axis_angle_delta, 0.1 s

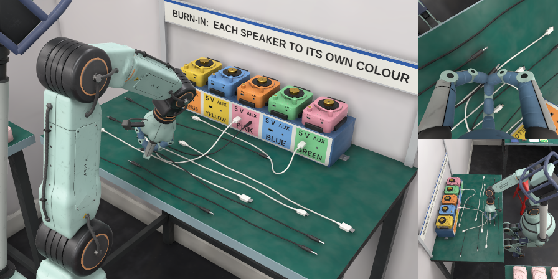R 353 132 32, 0 44 -90, 87 44 22, 1, tips 0 -10 132, 6 3 129, -8 6 132. Base. Camera -481 -704 828, 67 50 -54, 60 -80 1

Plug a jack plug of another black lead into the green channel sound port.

position: 0.0 -0.1 0.7; rotation: 0.68 0.63 0.37 0.1; gripper: 0.0; thumb: 0.0 0.3 -0.1; index: -0.1 -0.1 -0.1; middle: 0.4 -0.3 -0.3
base: 0.0 0.0 0.0
